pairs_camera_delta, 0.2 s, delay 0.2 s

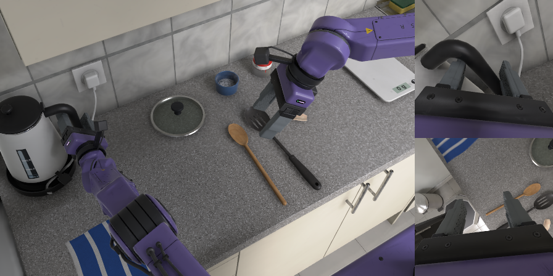R 117 -40 887, -44 59 68, -9 -78 62, 66. L -346 -54 1122, -47 -68 56, 67 14 73, 59. Camera 992, 0 -62 -79

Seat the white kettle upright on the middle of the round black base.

R: position x=+3 y=+1 z=-2 rotation rx=+0.1 ry=-0.1 rz=+0.1 | L: position x=+8 y=+9 z=-11 rotation rx=-1.1 ry=+0.7 rz=+6.3 grip=-6
